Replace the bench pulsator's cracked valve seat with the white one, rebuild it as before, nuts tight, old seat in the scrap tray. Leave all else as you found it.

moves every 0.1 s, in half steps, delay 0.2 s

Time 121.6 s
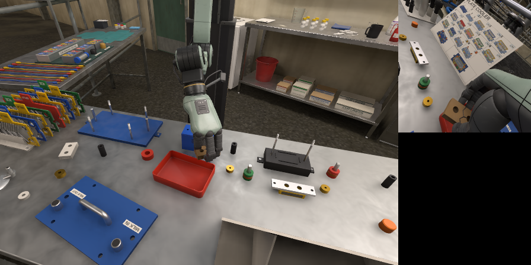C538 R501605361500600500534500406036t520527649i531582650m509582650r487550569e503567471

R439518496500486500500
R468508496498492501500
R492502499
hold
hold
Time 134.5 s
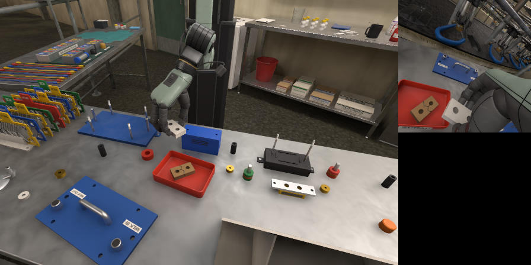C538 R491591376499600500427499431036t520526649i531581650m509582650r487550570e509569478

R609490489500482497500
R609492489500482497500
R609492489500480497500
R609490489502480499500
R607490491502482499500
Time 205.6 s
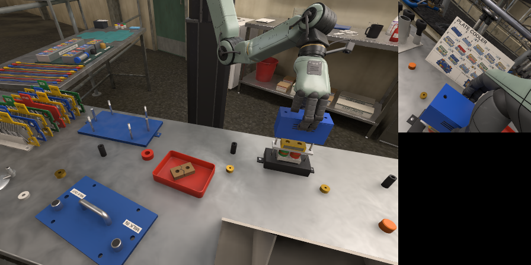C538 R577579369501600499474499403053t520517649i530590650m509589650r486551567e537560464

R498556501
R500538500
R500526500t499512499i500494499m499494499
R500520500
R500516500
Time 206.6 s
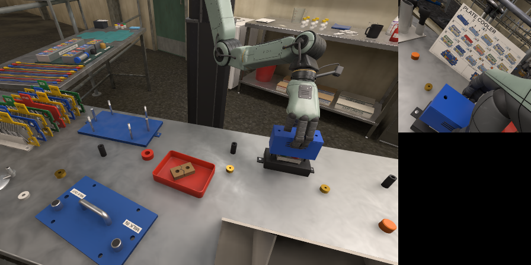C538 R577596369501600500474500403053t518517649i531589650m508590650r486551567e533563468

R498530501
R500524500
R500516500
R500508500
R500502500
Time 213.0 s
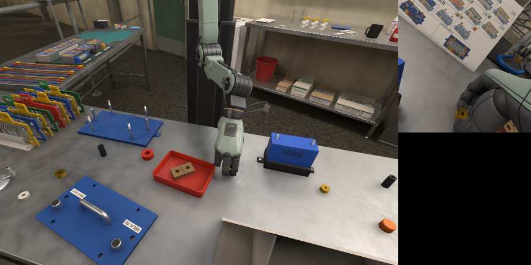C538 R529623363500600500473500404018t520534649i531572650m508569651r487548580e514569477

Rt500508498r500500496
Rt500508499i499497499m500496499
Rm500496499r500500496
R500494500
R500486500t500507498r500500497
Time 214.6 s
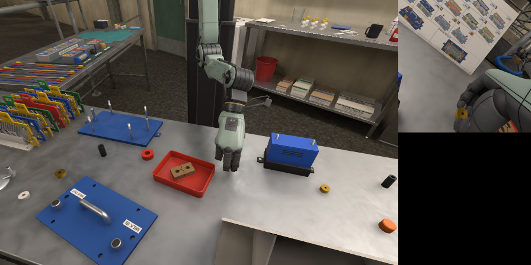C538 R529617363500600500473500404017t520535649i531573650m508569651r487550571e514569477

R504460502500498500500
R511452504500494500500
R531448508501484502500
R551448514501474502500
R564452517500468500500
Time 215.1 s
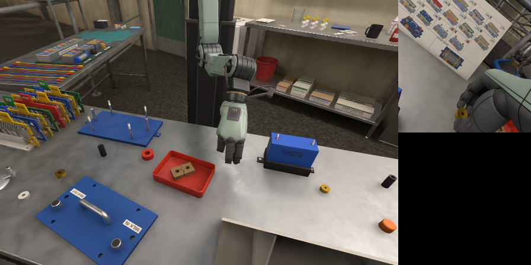C538 R532605364500600500479500402017t520535649i531573650m508569651r487550571e515568476

R569458517500466500500
R569462517502466499500
R569462517502464499500
R568462519500464500500
R568466519500466500500
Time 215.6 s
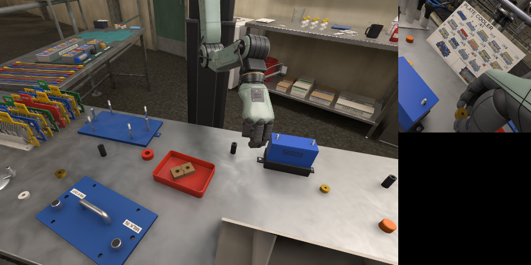C538 R548594368499600500507500400017t520535649i531573650m508569651r487550571e518568475

R560478518502470499500
R547490513502476499500
R526496507
R508498501502496499500
R500500500
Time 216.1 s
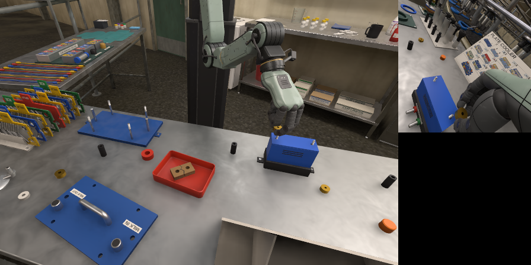C538 R564588373499600499534500406017t520535649i531573650m508569651r487550571e521567472

hold
hold
hold
R498508501497500500500
R498516501496500498500
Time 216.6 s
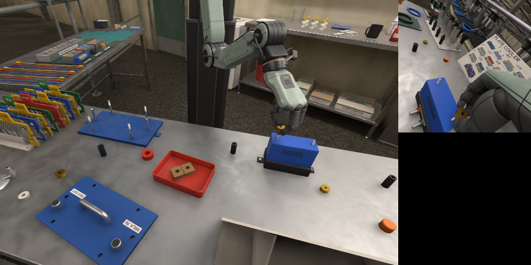C538 R565588373499600500535500406017t520535649i531573650m508569651r487550571e521567472

R498518501
R500516500
R500518500
R500518500
R500512500
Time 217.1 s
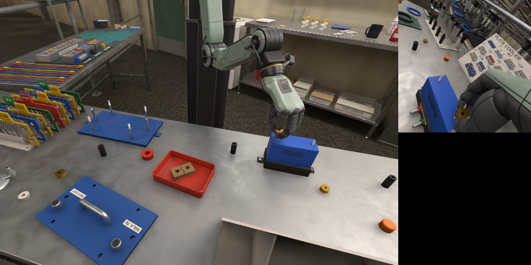C538 R565593373500600498535498406017t520535649i531573650m508569651r487550571e520568475

R500506500
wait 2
Rt500503499i500498499m500498499
Rt500499500i500499500m500499500
Ri500501500m500501500
Rm500501500
Rt500499500i500502500m500502500
hold
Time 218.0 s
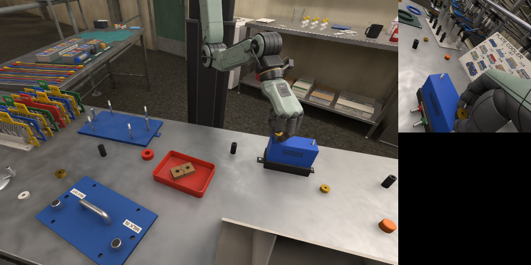C538 R565595373500600498535498406020t520533649i531575650m508571651r487550571e520568476

Rt500495500i500506500m500506500
Rt500493500i500508500m500512499r500499504
R500500500i500508500m500512499r500499506
Rt500498500i500504500r500499506
Rt500501500m500503500r500499504
Rt500502500r500500503
Rr500500502
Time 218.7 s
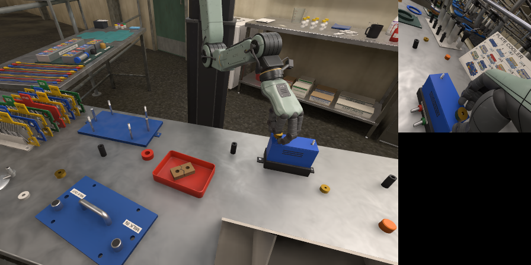C538 R565595373500600498535498406037t520527649i531583650m508584650r487549578e520568476

hold
R510500494
R531498484503500500500
R539498475
R531498466
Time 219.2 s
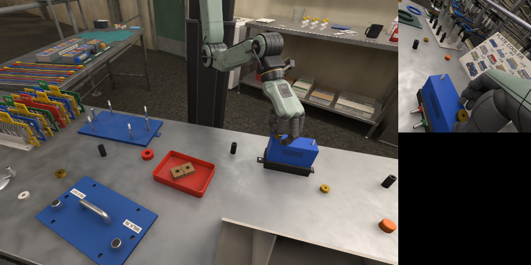C538 R567595372500600499535499406038t519526649i531583650m508584650r487549580e521567473

R512500458500500500500t500507499
R488500458t498508499
R467500470t496508499
R454500492t493504499
R455500515t492499500
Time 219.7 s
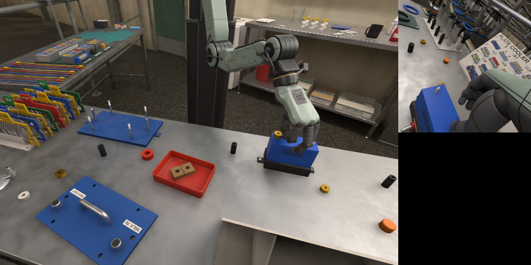C538 R569595363500600500535500406031t524533648i531583650m508584650r487549580e524564465

R471502534t494495500
R492504540t497493501
R514502538t500494501
R529500525t503495501
R538500507t505497501
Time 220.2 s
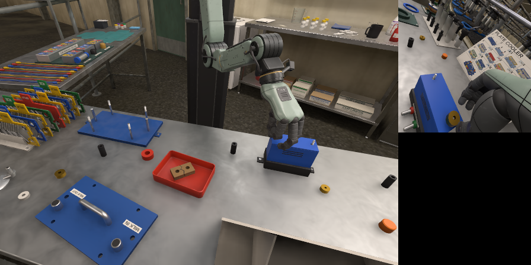C538 R564595370500600499535500406034t514530648i531583650m508584650r487549580e521567472

R538500486t506500500
R531500469t506503500
R512498458t505507499
R488498455t501510499
R469500466t498509499
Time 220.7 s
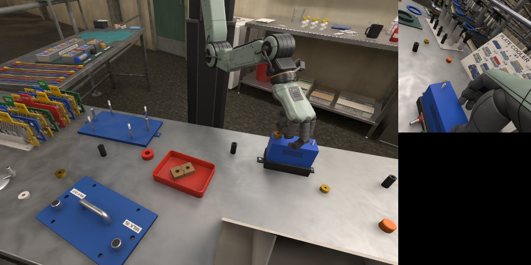C538 R572595367499600500535500406042t523523649i531583650m508584650r487549580e524565468

R454500489t493507499
R455500515t491501500
R470502533t492495501
R492504540t495491501
R512504539t498490501
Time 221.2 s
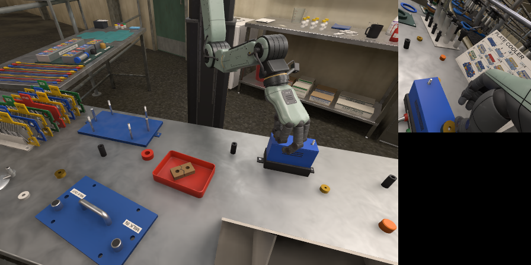C538 R563594365500600500535500406026t518538647i531583650m508584650r487549580e521565469

R529502525t501491501
R540500508t504494501
R539498488t506498501
R530500470t507503501
R512500458t505507500
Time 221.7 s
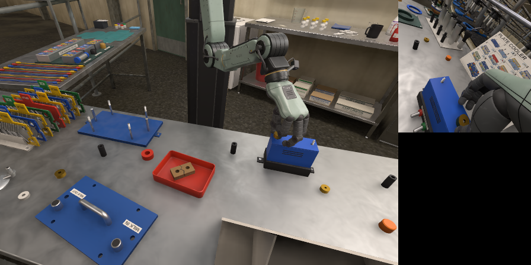C538 R569595370499600500535500406043t516521649i531583650m508584650r487549580e523566471

R488498455t502510499
R469498466t498510499
R454500489t493507499
R453500513t490501500
R467502533t490495500
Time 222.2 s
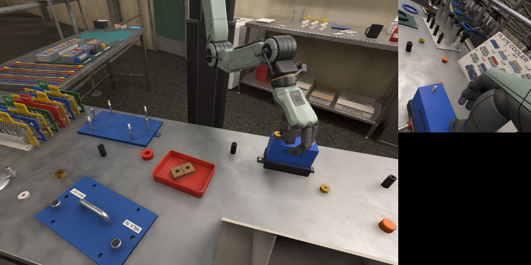C538 R567595362500600500535500406028t526536648i531583650m508584650r487549580e523564466

R491504542t494491501
R514502541t498490501
R530500527t501493501
R539502506t503496501
R538500483t504499501
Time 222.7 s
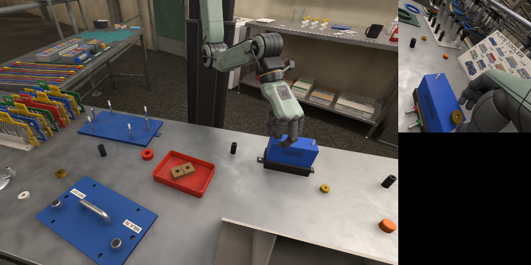C538 R566595371500600500535500406037t514527648i531583650m508584650r487549580e521567473

R530498467t505503500
R512500458t504507500
R487500456t501510499
R464500467t498510499
R450500487t493507499
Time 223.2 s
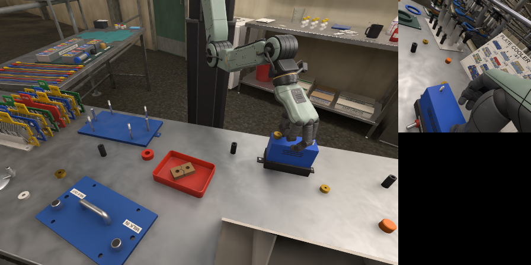C538 R571595364500600500535500406039t526526649i531583650m508584650r487549580e525564466

R452500512t491501500
R469502534t493496500
R492502543t496494501
R514502541t499494501
R530500527t501495501
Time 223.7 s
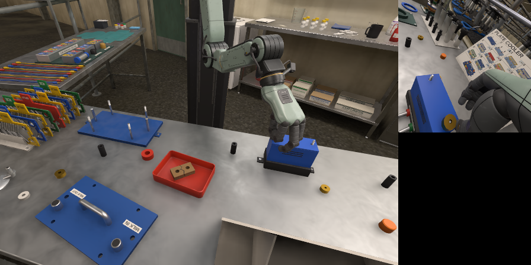C538 R563595368500600500535500406031t516533648i531583650m508584650r487549580e520566471

R540500508t504496500
R540498485t505499500
R533500467t505503500
R514500457t504507499
R487498453t501509499
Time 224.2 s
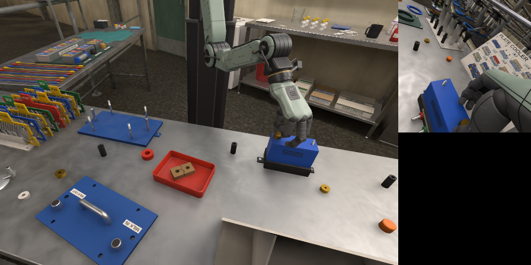C538 R572595368499600500535500406042t521523649i531583650m508584650r487549580e524565470

R464498467t498508499
R450500487
R452502512t494500500
R469502534t494496500
R492502543t496494501
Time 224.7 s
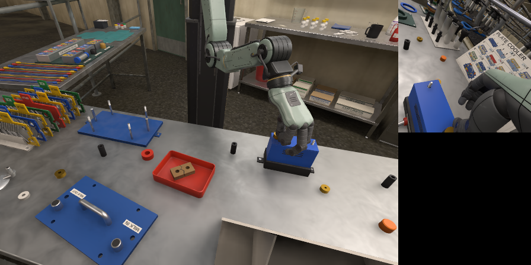C538 R564595363500600500535500406028t521536647i531583650m508584650r487549580e522565467

R515502542t499492501
R532502528t501494501
R542502509t504496501
R540500485t504499501
R531498466t504503500
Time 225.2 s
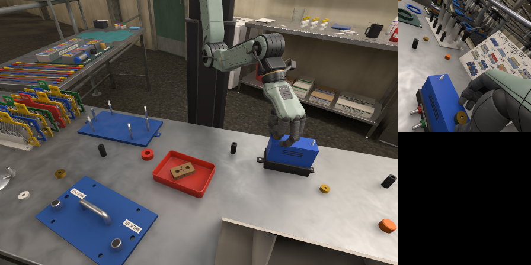C538 R568596371500600500535500406040t516524649i531583650m508584650r487549580e522567473

R509500458t502505500
R484500456t500507499
R463500468t498506499
R450500490t493505499
R452502514t492500500
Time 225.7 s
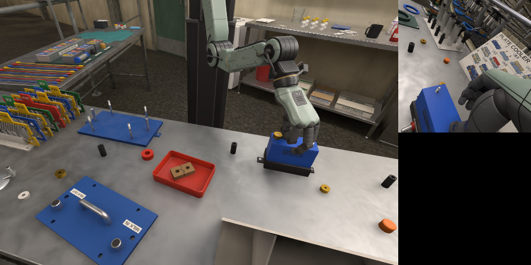C538 R570595362500600500535500406033t526532648i531583650m508584650r487549580e524564465

R467502536t493496500
R489504549t496493501
R511504553t499494501
R516502541t501496501
R508502519t502498500
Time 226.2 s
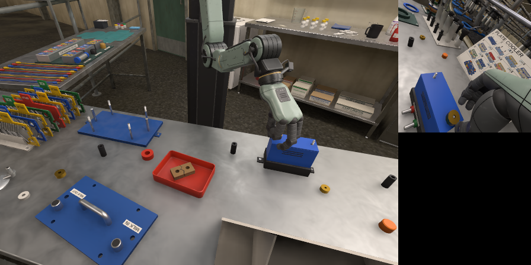C538 R564596372500600499535499406035t516529649i531583650m508584650r487549580e520567474

Rt503500500
hold
hold
Rt501504500i500495500m500496500
Rt500505500i500494500m500495500
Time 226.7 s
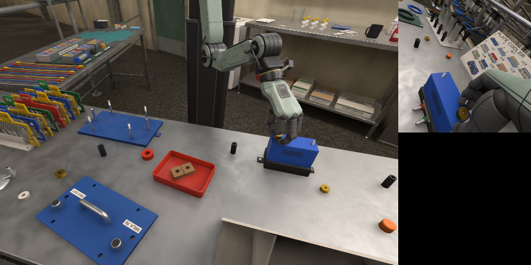C538 R565596374500600500535500406036t519528649i531583650m508584650r487549580e520568476

Rt500505500i500493500m500495500
Rt500499500i500493500m500495500
Ri500493500m500495500
Ri500493500m500494500
R500502500i499497499m500494500
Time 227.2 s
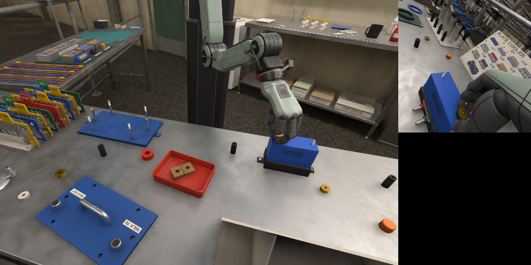C538 R565596374500600500535500406025t519531649i531575651m508576650r487549580e520568476

Rm500494500
Rt500506499i499494498m500498498
Rt501516496i499489497m499494496r500500497
Rt502524493i498485495m499490494r500500496
Rt502523493i497485495m499489495
Ri497485495r500500497
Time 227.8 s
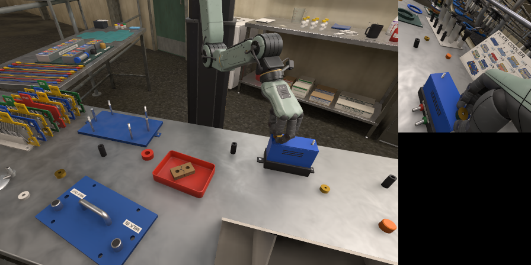C538 R565596373500600500535500406017t520535648i532571650m508571649r487549577e520568475

Rr500500497
Rr500500497
Rr500500497
Rr500501497
hold
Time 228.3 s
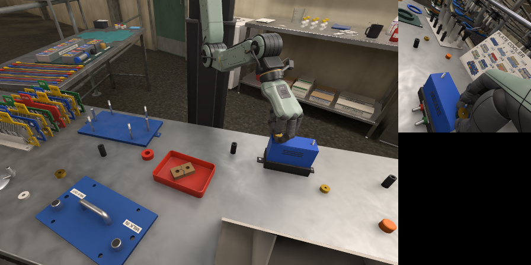C538 R565596373500600499535499406016t519536648i532571650m507571649r487549573e520568475

Ri497485494r500501497
hold
R500500503500516500500
R500500503500544500500m500490496r499501498
R500502503500562500500
